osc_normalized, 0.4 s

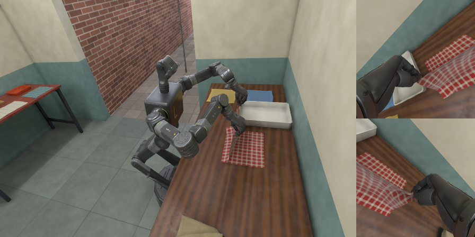R 487 -145 249, -7 -4 -100, 100 0 -7, 0, tips 16 56 118, 22 59 127, 3 49 122, -12 50 122, -28 51 109. L 488 141 258, -7 4 -100, -100 1 7, 0, tips 14 -45 124, 22 -51 126, 4 -50 127, -13 -47 122, -27 -49 110. Base. Camera 523 -1017 986, -32 75 -58, 94 30 -13

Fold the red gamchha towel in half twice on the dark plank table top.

[-0.224, 0.000, 0.095, 0.003, 0.008, -0.001, 1.00, 0.000, 0.000, 0.000, 0.000, 0.000, 0.000, 0.000, 0.000, 0.000, 0.000, 0.000, 0.000, 0.000, 0.000, 0.000, -0.219, -0.001, 0.087, -0.001, 0.008, 0.002, 1.00, 0.000, 0.000, 0.000, 0.000, 0.000, 0.000, 0.000, 0.000, 0.000, 0.000, 0.000, 0.000, 0.000, 0.000, 0.000, 0.000, 0.000, 0.000]
